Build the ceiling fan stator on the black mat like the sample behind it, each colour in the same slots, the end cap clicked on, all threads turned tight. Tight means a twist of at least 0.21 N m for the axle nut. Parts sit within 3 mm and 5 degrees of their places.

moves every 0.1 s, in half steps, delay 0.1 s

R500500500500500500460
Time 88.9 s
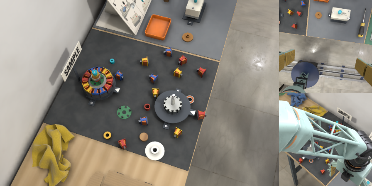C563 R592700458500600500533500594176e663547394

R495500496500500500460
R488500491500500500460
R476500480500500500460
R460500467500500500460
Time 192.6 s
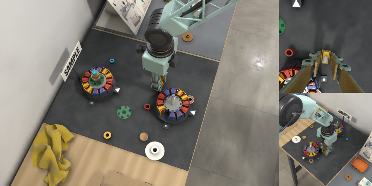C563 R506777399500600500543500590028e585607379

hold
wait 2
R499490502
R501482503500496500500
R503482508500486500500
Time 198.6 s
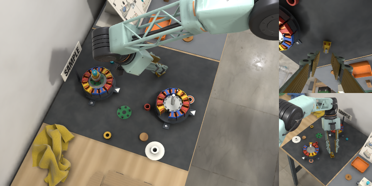C563 R505765412548581532444501583038e568637369

R493520495518498477500
R499524497
R503524499
R502514501
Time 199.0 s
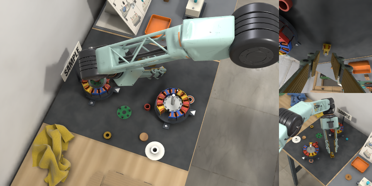C563 R503768411558572539444500583038e561658364

hold
hold
hold
R500492500
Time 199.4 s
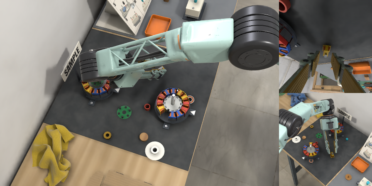C563 R504770411558571540443500582038e561660364

R500484500
R499478497
R497480497497500503500
R493488495491500512500
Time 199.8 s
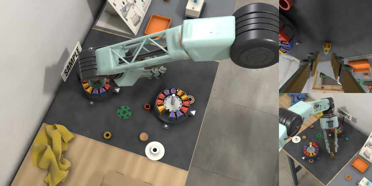C563 R503767410558571540443500582038e561658363

R489494496486500520500
R490504494486502520500
R491510494490502515500
R494516498
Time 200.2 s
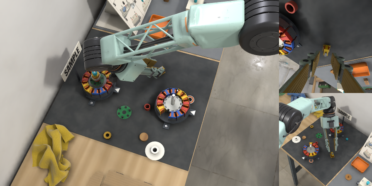C563 R502767409549580534443500582038e564647365

R498514499
R500512500
hold
hold
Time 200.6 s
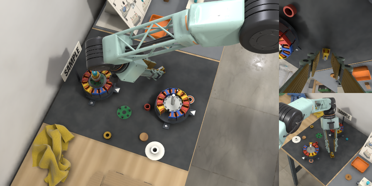C563 R501769409548582532444500583038e565646366

hold
R501504503
R503508503
R509516506
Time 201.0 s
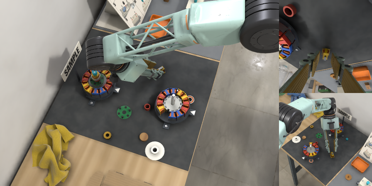C563 R501770409548582532444500583038e565646366

R512520507
R513524510
R513524510500498500500
R510518506
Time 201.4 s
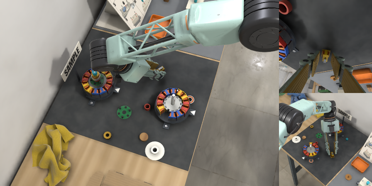C563 R504774411548582532444500583038e565646368

R505508504
R501504503
hold
hold
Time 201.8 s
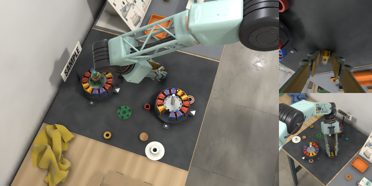C563 R505776412548582533443500582038e565647368

hold
R500498500499500502477
hold
R500498500500500500500
R500502500
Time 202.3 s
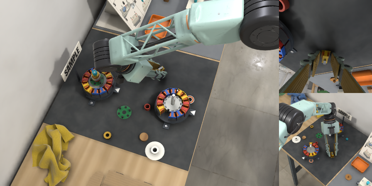C563 R505776412547582533443500582031e565646368

hold
hold
hold
hold
R500492500499500502500
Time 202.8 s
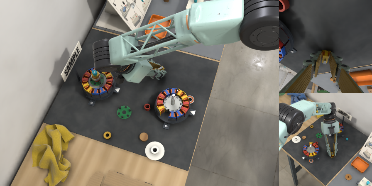C563 R505776412547582533443500582026e565646368

R499482502496500505500
R498476506490500515500
R496480511481500525500
R493484517472502538500
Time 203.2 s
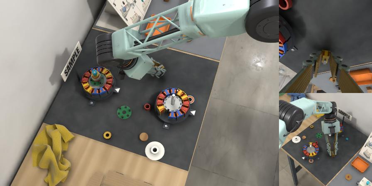C563 R505773413541586530442500582026e567640369

R491492518465502549500
R492494520461502553500
R492496520462500552500
R492494520465500549500
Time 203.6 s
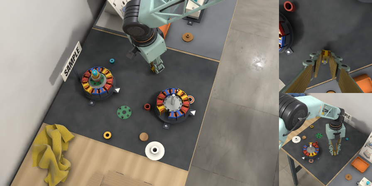C563 R503772416512599509443499582026e580617381

R493494519470502542500
R495496517473502535500
R497498514477500530500
R495498513478500528500
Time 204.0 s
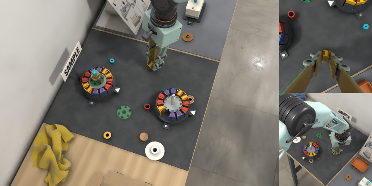C563 R501772420484598490443500582026e591606395

R495496513480500529500
R497498514480500529500
R497500514480500529500
R497498514480500529500
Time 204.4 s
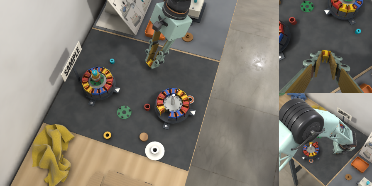C563 R501771422466591477443499582026e597604405

R495500513478500528500
R495498513478500528500
R494500515476500533500
R493504517473500541500
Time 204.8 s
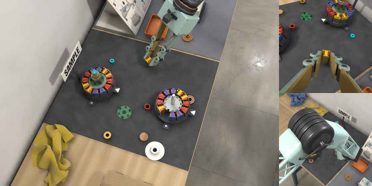C563 R500771424450579465443500582026e600608416

R491508518473500541500
R494514515479500530500
R496512509488500519500
R499506504
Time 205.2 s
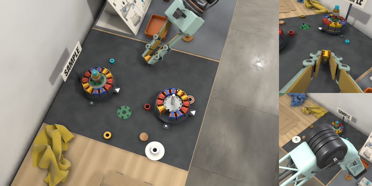C563 R498773427434560454443500582026e602620429

hold
hold
R500500500500500500500
R500502500
R500504500
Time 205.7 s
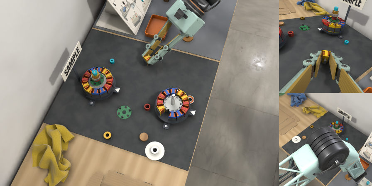C563 R498774427433558454443500582026e602622432

R502508501
R502512501
R499512502
R500508500
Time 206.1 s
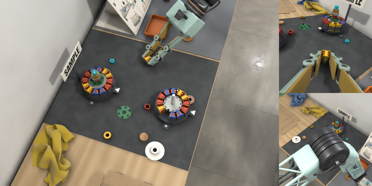C563 R498776427433557454443500582026e601624432

hold
hold
hold
R500500500500500500512
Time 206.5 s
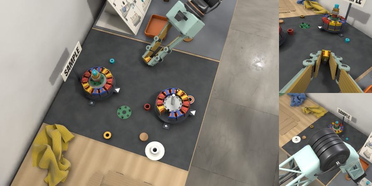C563 R498776427432557454443500582026e601624432

hold
hold
hold
hold
hold
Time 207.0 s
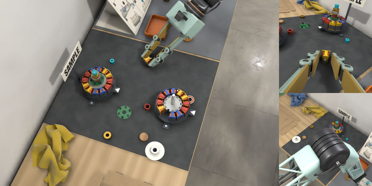C563 R498776427432557454443500582038e601624432

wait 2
R501498503
R507494505
R513488510
R519482512
R521480513
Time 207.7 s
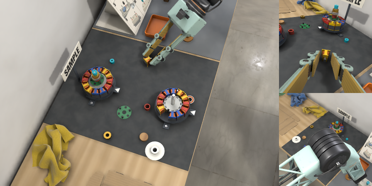C563 R500775429432557454444500583038e602623433

R519480512
R513486510
R508492507
R503496503
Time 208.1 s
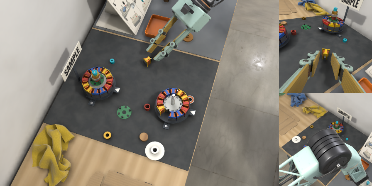C563 R504771431432557454444500583038e606619434

hold
hold
R500490500506496500497
R499480497517492500500
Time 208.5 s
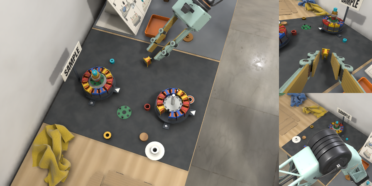C563 R504771432433558454443499582038e606619435

R496468494530486499500
R492466493546480499500
R491476490559472498500
R490490487566466496500
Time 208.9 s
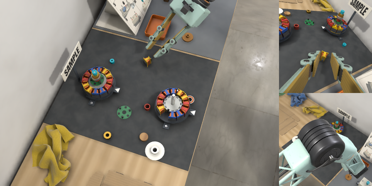C563 R503764431437567462434478572035e607609427

R488498487568462493500
R490500487567460488500
R491500490562464486500
R493502491553466485500
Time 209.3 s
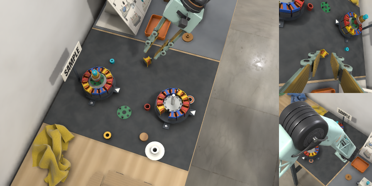C563 R501764428448583481417455533035e605598412

R495500491546470486500
R494498493535478488500
R494500493526482489500
R497502497523484490500
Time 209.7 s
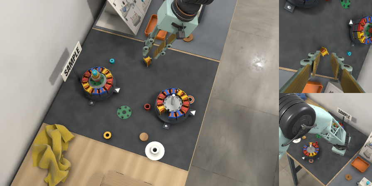C563 R500764427457590497410457502035e602594400

R498502495523484492500
R498502495521486491500
R498502495519486490500
R498502495519484490500
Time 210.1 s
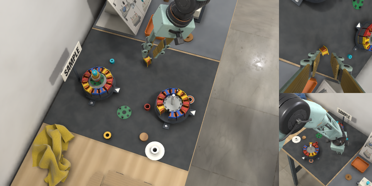C563 R499764426462593505408464484035e599594394

R499502497519484490500
R497502497519484490500
R497500497520486488500
R497500497520486488500
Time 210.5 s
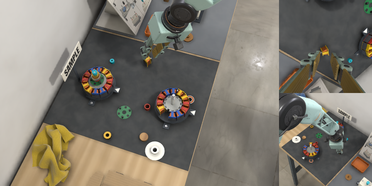C563 R498764425467594513409473469035e597594388

R495502496520482487500
R496502494527474481500
R495500496530472480500
R493498495524480484500
